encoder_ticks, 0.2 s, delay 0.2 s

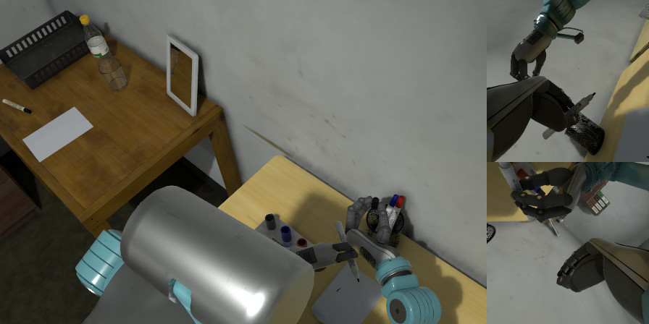R joints 14 13 -22 128 51 -41 -116, 494 -22 998, 96 29 0, -29 96 1, 9, tips 16 33 125, 20 57 125, 4 57 125. L joints 22 34 -61 117 -51 -26 62, 443 3 838, 69 -35 -63, -37 58 -73, 11, tips 16 -33 124, 21 -58 125, 5 -58 125. Torso joints 262. Base. Camera 1 -228 1836, 42 47 -78, 60 -79 -16
2212,2201,1795,3508,2629,1582,729,9,16,33,125,20,57,125,4,57,125,2294,2437,1351,3382,1467,1754,2759,11,16,-33,124,21,-58,125,5,-58,125,262,0,0,2048

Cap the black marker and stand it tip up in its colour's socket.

2212,2201,1795,3508,2629,1582,730,0,18,51,119,20,44,121,5,52,123,2175,2351,1496,3378,1445,1787,2997,0,16,-44,120,20,-52,123,5,-53,123,262,0,0,2048
